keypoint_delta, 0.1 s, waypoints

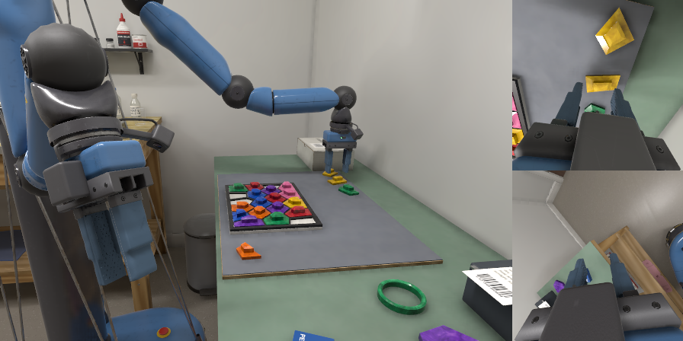R -133 200 288, 29 90 -32, -83 41 38, 39. L 264 317 1001, -1 100 0, 99 1 13, 48. Base. Camera 377, 0 31 95, 100 -1 0

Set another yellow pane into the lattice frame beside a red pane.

R501499501499500498499500498 L505504504502500500502500500 B500500500
